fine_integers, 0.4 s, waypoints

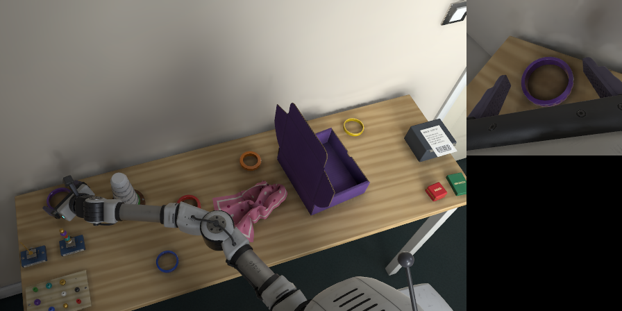R 891 576 45, 65 55 -53, 64 -77 0, 104. Base. Camera 77 261 1359, 52 -17 -84, -28 -96 2
89061,57627,4505,-23388,-8503,-12973,10411,0,0,0

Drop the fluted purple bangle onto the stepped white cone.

89806,58478,1690,-23394,-8480,-12975,10411,-2,0,0
